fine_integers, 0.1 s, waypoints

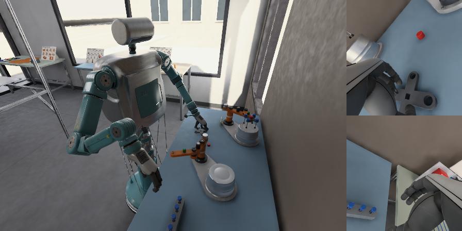R 450 -395 314, 0 0 -100, 98 -20 0, 59, tips 15 10 124, 21 84 125, 4 84 126. L 311 358 9, 0 0 -100, -100 4 0, 29, tips 16 -16 107, 16 -78 107, 6 -43 75. Base. Camera 761 -677 852, -49 70 -53, 83 56 -3
44989,-39467,31431,24364,19795,23,5901,1477,963,12434,2089,8354,12517,361,8375,12555,31080,35763,883,-21796,22595,-24,2900,1611,-1647,10671,1613,-7779,10721,596,-4315,7455,0,0,0

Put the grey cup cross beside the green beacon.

44986,-39454,31403,24363,19795,25,5912,1485,902,12435,2085,8321,12515,364,8393,12559,31022,35797,-548,-21901,22495,-5,2936,1601,-1622,10658,1610,-7784,10716,598,-4317,7466,-9,47,-1
